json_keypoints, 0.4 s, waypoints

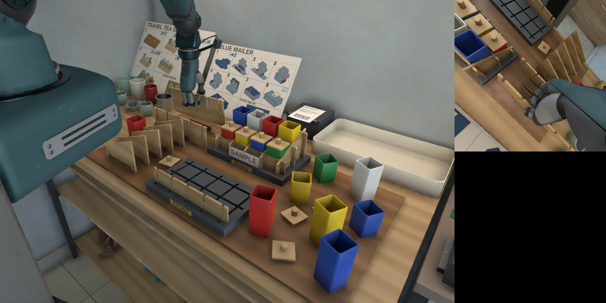R 701 59 121, 60 -16 -79, -76 22 -62, 0, tips 18 53 120, 23 64 102, 3 67 107. Base. Camera -184 -377 498, 80 32 -51, 37 -93 0
{"arm": {"points": [629.2, 78.7, 215.1, 708.3, 57.2, 127.0, 693.2, 61.6, 114.6], "thumb": [17.6, 52.8, 119.8], "index": [22.5, 64.4, 101.6], "middle": [3.1, 66.7, 107.2]}, "base": [0.0, 0.0, 0.000]}

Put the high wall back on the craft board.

{"arm": {"points": [630.1, 78.5, 211.7, 708.4, 57.3, 122.7, 693.2, 61.7, 110.5], "thumb": [17.7, 59.3, 116.8], "index": [22.5, 62.8, 101.5], "middle": [3.3, 64.7, 107.1]}}
